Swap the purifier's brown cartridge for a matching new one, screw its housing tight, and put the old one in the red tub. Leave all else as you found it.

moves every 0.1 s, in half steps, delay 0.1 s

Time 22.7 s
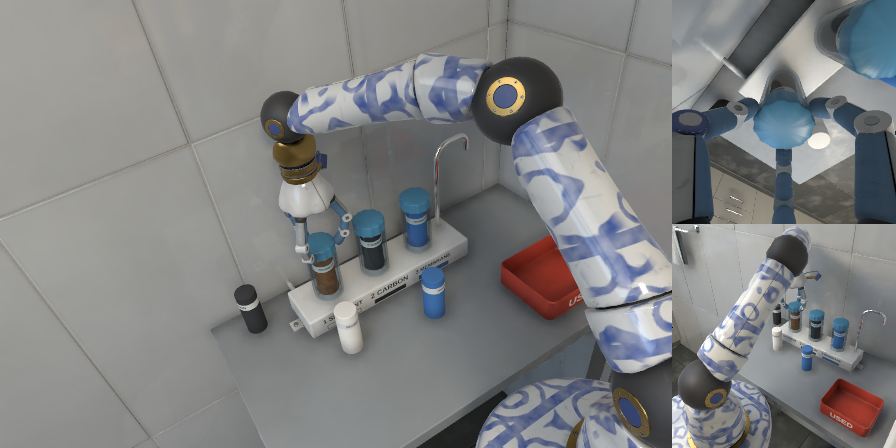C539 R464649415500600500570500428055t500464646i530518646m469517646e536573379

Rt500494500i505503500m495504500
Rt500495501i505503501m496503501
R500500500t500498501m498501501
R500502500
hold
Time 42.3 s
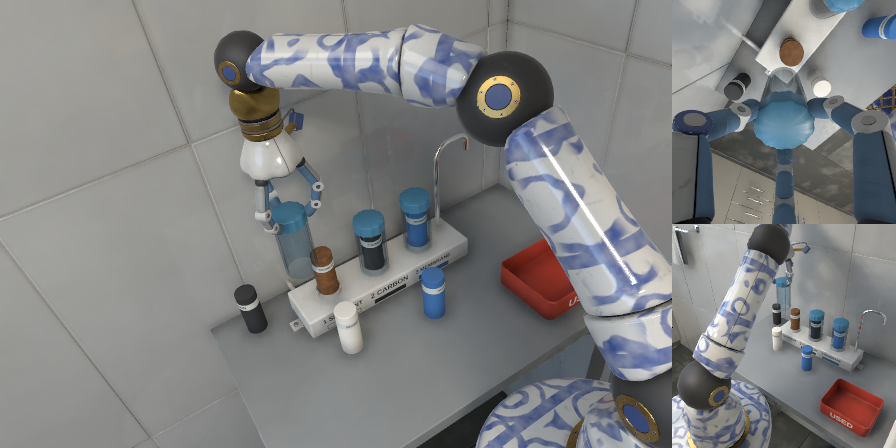C539 R454624401500600500557500418050t500467646i529516646m472517646e527567368

R448546427500526500500
R455562437498528499500
R467578453498530499500
R476588467499528502500
R485584480501524503500
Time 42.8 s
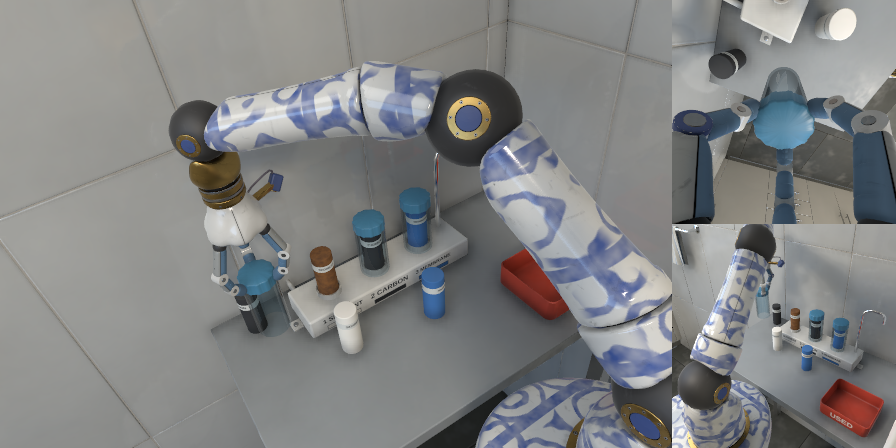C539 R442640385501600499533499406050t500467646i529516646m472517646e519570365

R493572490500520500500
R497552496500514500500t500525490i469482483m530480483
R500532500
R503514499499502502500
hold
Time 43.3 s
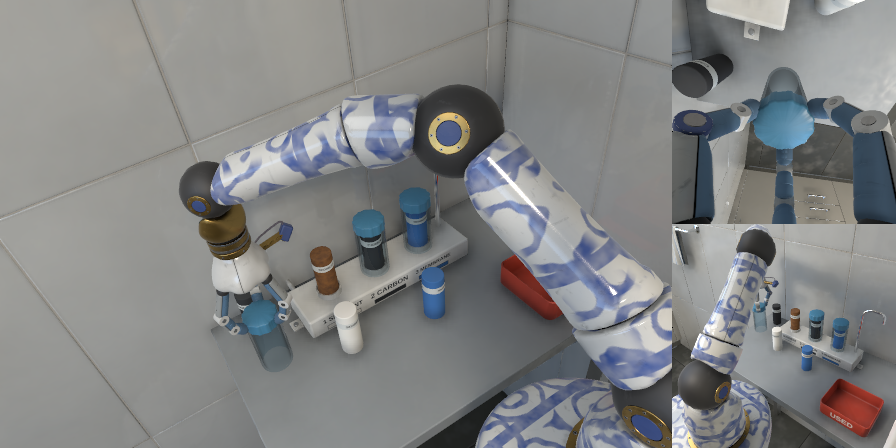C539 R440655383501600499520499402050t500467646i528516646m472517646e517573367

hold
hold
R500514500
R500528500
R500528500e498512510
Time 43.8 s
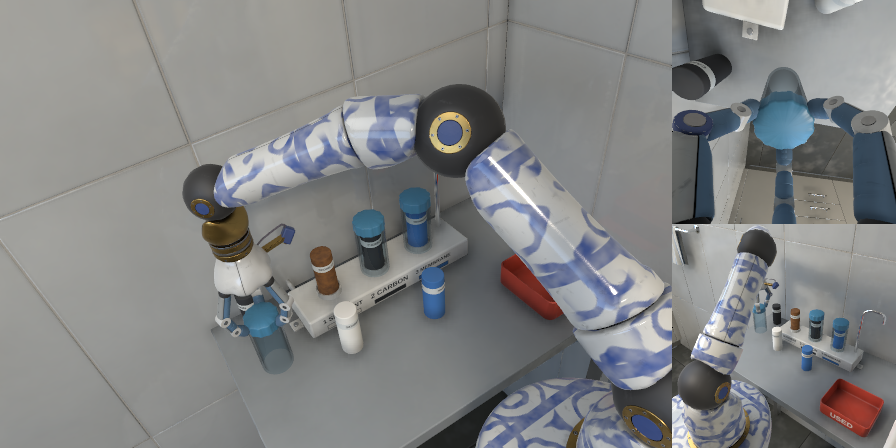C539 R440658383501600499520499402050t500467646i528516646m472517646e517574367

R500518500502500501500t500519493i477486489m523485489e501508507
R500508500t500507498i492495497m508495497
Rt500499500i501500500m499500500
R500502500t500499500i501501500m499501500
Rt500499500i501501500m499501500
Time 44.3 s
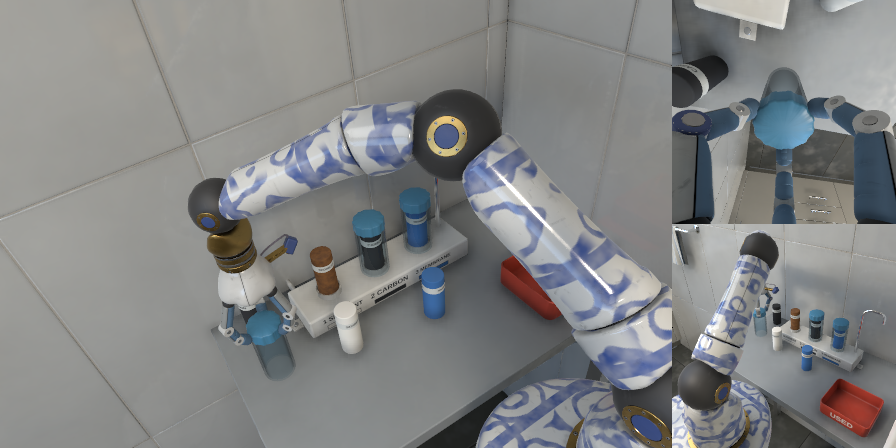C539 R440661383500600500520500402054t500465646i530517646m469518646e517575368

Rt500498500i501501500m499501500
Rt500497500i503502500m497502500
Rt500496500
Rt500498500m498501500
Rt500499500
Ri501501500m499500500
Rt500499500
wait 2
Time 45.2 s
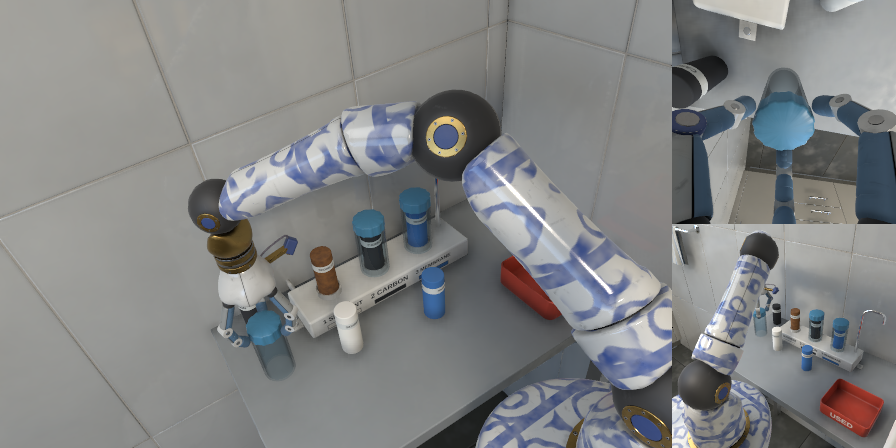C539 R440661383500600500520500402062t500461646i534519646m466520646e517575368

R500480500
R504462502500502500500
R515454511505508504500
R527456526509514509500
R550462548513520515500
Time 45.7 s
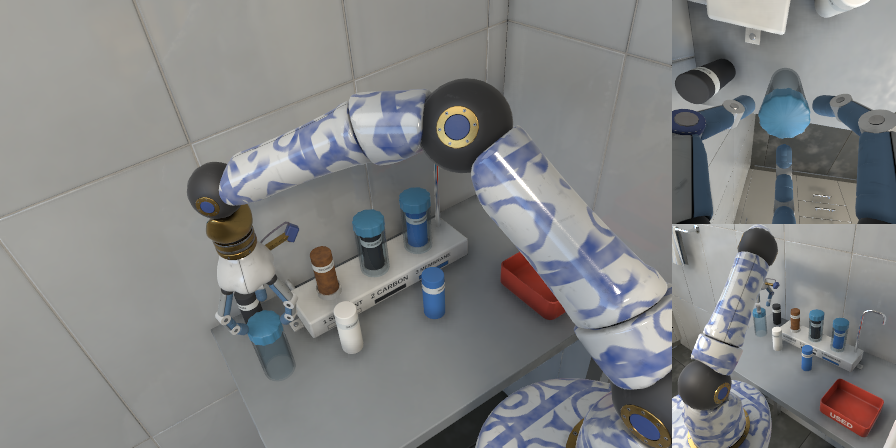C539 R443653385497600503515504401063t500461646i534520646m466520646e522569366

R568470567514526518500
R578476574515528520500
R579480577514528522500
R573486570512526521500
R564490561511524519500
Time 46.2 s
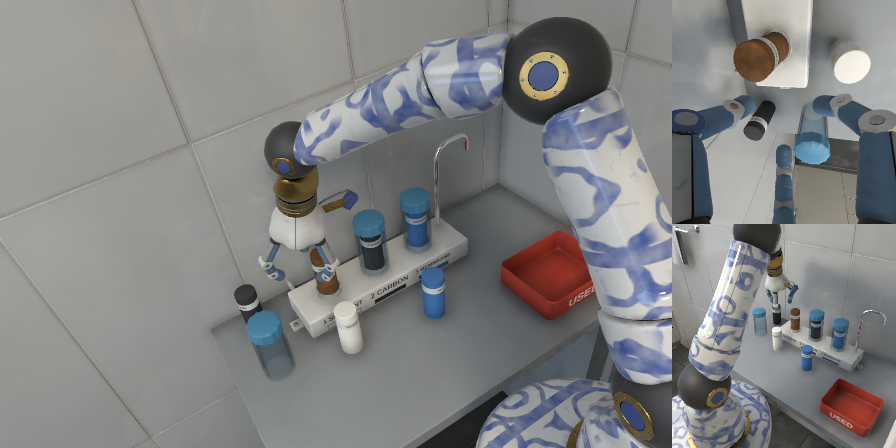C539 R462646405481596519488516402063t500460646i534520646m466520646e542556360

R543498540508518515500
R527504523506512511500
R512506512t500501500
hold
hold
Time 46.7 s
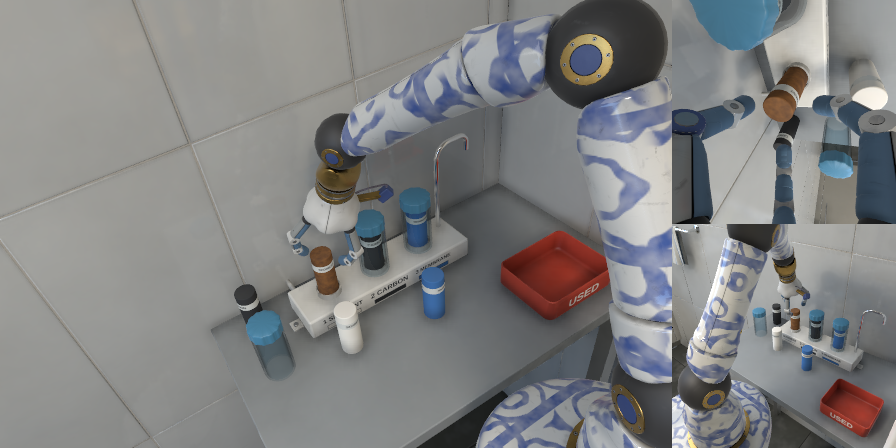C539 R468647412475594525477519405062t500461646i534520646m466520646e547553358

hold
R495514502
R490532507t500502500i498499500m502499500
R485546513t500504500i496498500m504498500
R487552514
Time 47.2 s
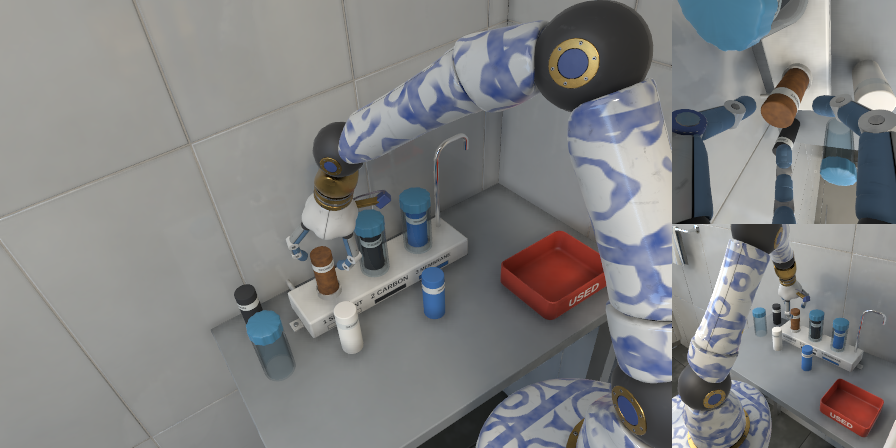C539 R466653413475594525477519405059t500463646i533519646m467519646e544556361

R489542510t500504500i496498500m504498500
R493528506t500504499i496497499m505497499
R496512503t500501501i499499501m501499501
Rt500504499i494497499m505497499
Rt500510497i487493496m513493496
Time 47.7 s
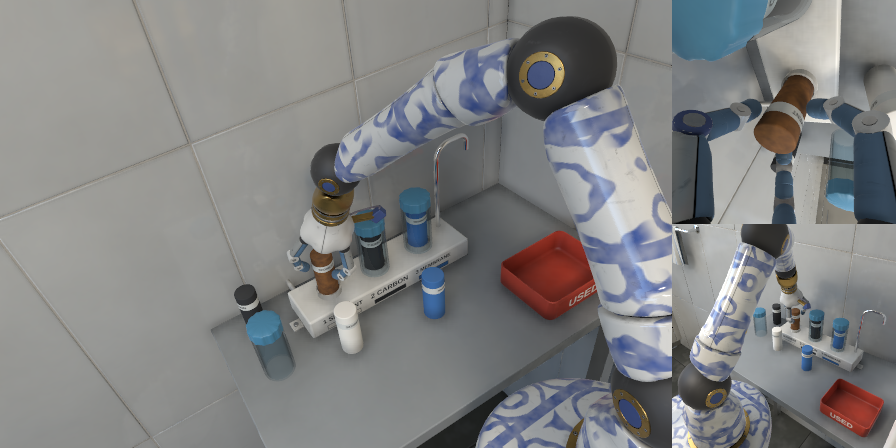C539 R464660415475594525477519405049t500467646i528516646m472516646e541559365

Rt500502500i499499500m501499500
Rt500504501i498499501m502499501
Rt500500501i499499501m501499501
Rt500509497i488493496m512493496
Rt500515494i480489491m520489491
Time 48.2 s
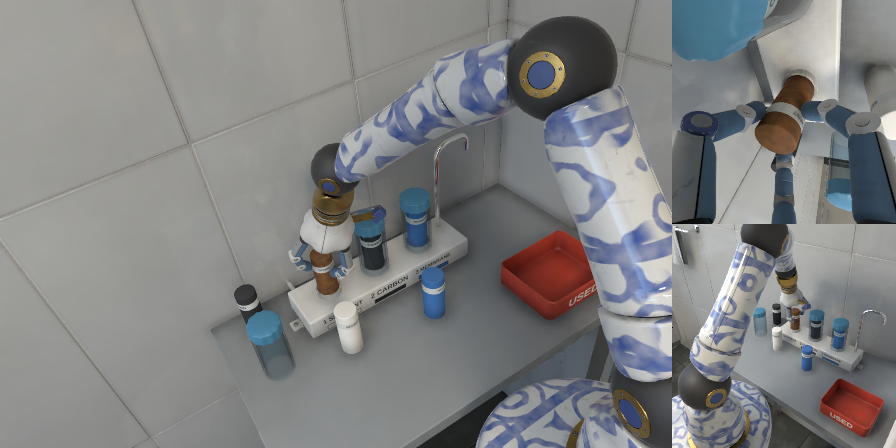C539 R464659415475594525477519405037t500473646i523513646m477513646e541559365

Rt500516494i480489490m520489490
hold
Rt500514494
Rm518488490
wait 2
R500482500
R503460499
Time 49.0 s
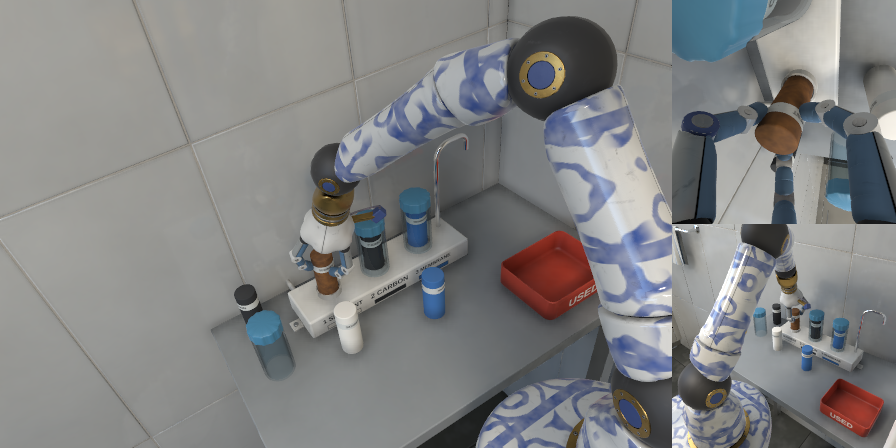C539 R465659415475594525477519405034t500474645i522512645m479513645e542558364

R511436492
R523424480
R544438459499502497500
R563460441
R573480433
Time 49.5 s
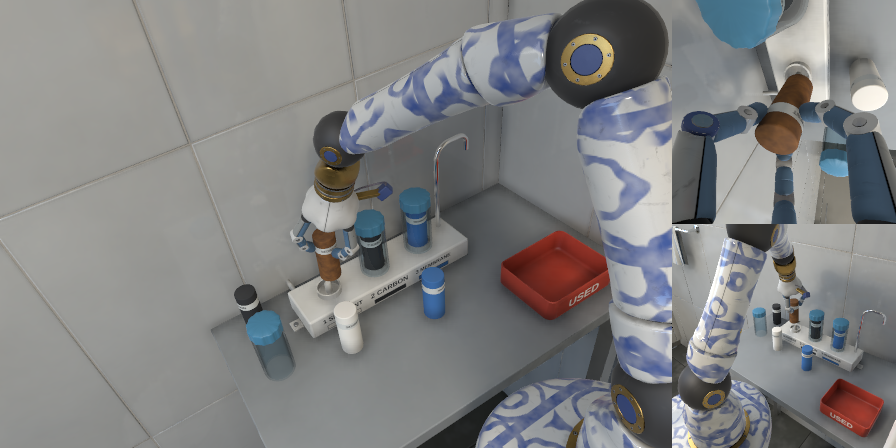C539 R472644408476594525476519405034t500474645i522512645m479513645e550549351

R579494431
R576512432497502496500
R573532435
R560556447495502496500
R548574459
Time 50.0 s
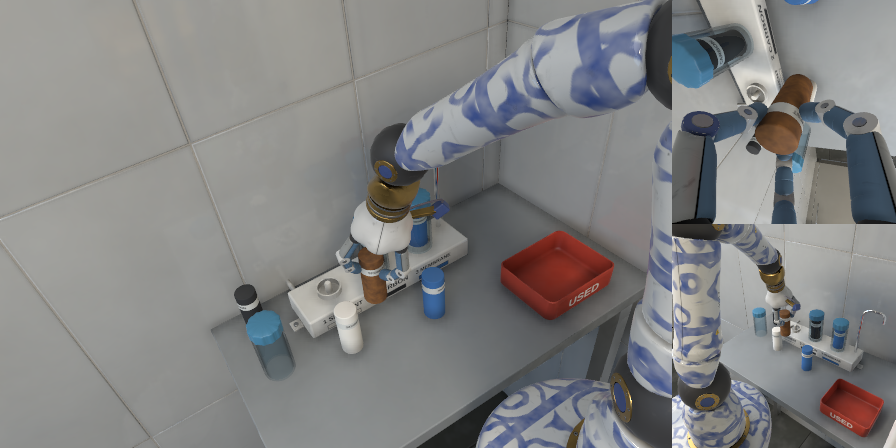C539 R491647391477594525476520405034t500474645i522512645m479513645e555543329

R530580474
R516574485
R506554492499500497500
R502532496
R500514500
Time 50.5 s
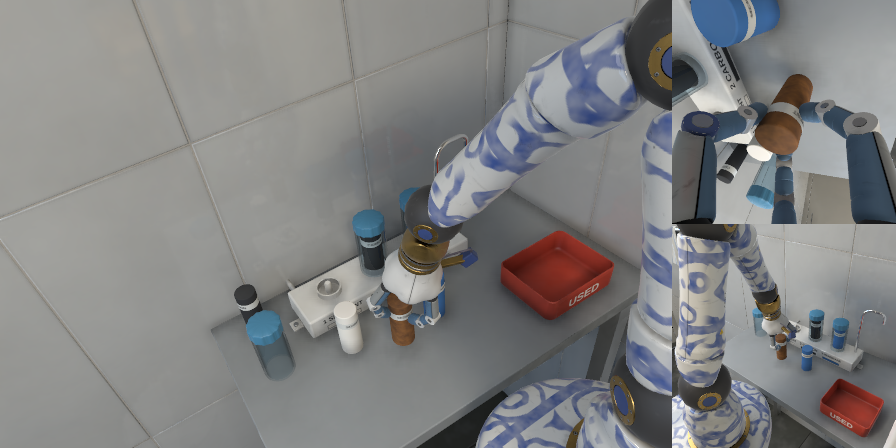C539 R497665386479595524476518405034t500474645i522512645m479512645e554545339

hold
hold
hold
R500514500499500502500
R500528500i481489490m517488491
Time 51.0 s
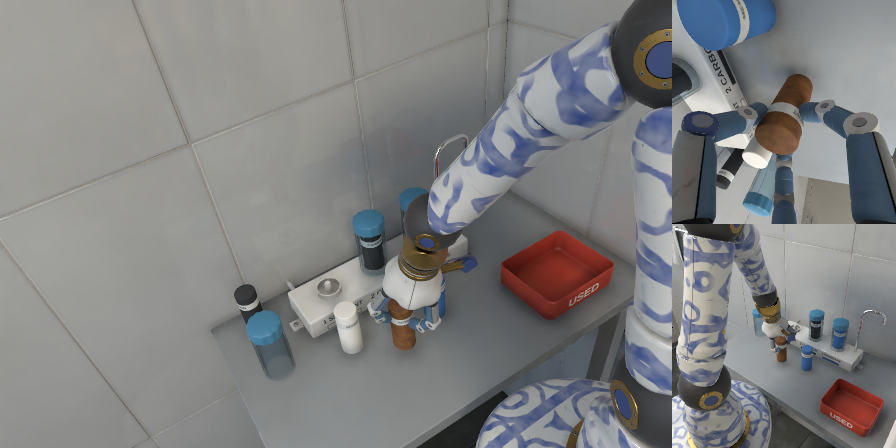C539 R497667386479595524475518405034t500474645i522512645m479512645e553545341

R498528499
R499520497t500510496i486491493m513490494
R501510498t500504499i495497498m505497498
Rt500499500i500501500m500501500
Ri501501500m499502500
